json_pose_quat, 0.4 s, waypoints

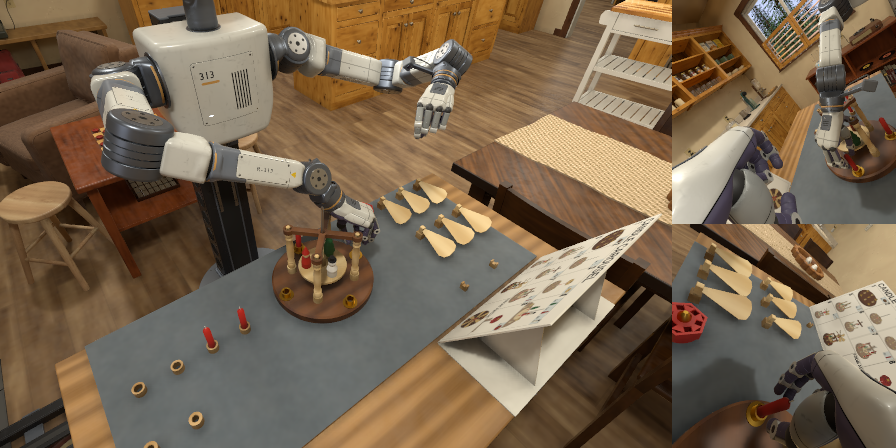R 537 97 92, 8 -1 -100, 50 86 3, 26, tips 15 26 125, 24 68 126, 7 67 125, -10 42 59, -22 40 54. L 517 295 290, 19 -36 -91, -43 81 -41, 18, tips 17 -24 107, 17 -70 108, 7 -44 74, -10 -40 66, -21 -39 59. Base. Camera 1019 -356 746, -57 46 -68, 61 79 2
{"right": {"position": [0.537, 0.097, 0.092], "rotation": [0.039, 0.260, 0.965, 0.005], "gripper": 0.026, "thumb": [0.015, 0.026, 0.125], "index": [0.024, 0.068, 0.126], "middle": [0.007, 0.067, 0.125], "ring": [-0.010, 0.042, 0.059], "little": [-0.022, 0.040, 0.054]}, "left": {"position": [0.517, 0.295, 0.290], "rotation": [0.050, -0.237, 0.949, -0.202], "gripper": 0.018, "thumb": [0.017, -0.024, 0.107], "index": [0.017, -0.070, 0.108], "middle": [0.007, -0.044, 0.074], "ring": [-0.010, -0.040, 0.066], "little": [-0.021, -0.039, 0.059]}, "base": [0.000, 0.000, 0.000]}

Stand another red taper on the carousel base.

{"right": {"position": [0.537, 0.098, 0.100], "index": [0.023, 0.067, 0.126], "middle": [0.007, 0.068, 0.125], "ring": [-0.010, 0.041, 0.064], "little": [-0.021, 0.039, 0.059]}, "left": {"index": [0.016, -0.070, 0.107], "middle": [0.007, -0.044, 0.073]}}
